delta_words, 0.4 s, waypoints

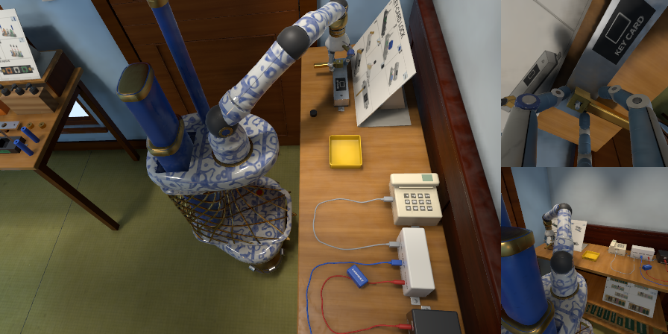R 191 1036 1127, 4 100 0, -100 4 8, 49, tips 0 -32 147, 28 16 147, -28 16 147. Base. Camera 1097, -14 84 53, 99 16 0

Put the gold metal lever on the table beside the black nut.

R right 0 close 11t500503500i494496500m506496500 B500500500
